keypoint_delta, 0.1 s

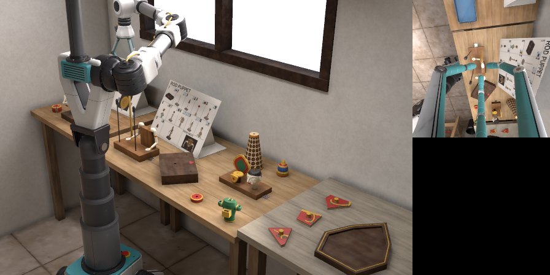R -378 697 2341, 0 100 0, 99 0 12, 30, tips 0 -21 200, 19 11 200, -19 11 200. Base. Camera 1104, 0 42 91, 100 0 0

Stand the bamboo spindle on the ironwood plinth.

R500525500504499501495499500t500499500i500499500m500499500 B500500500
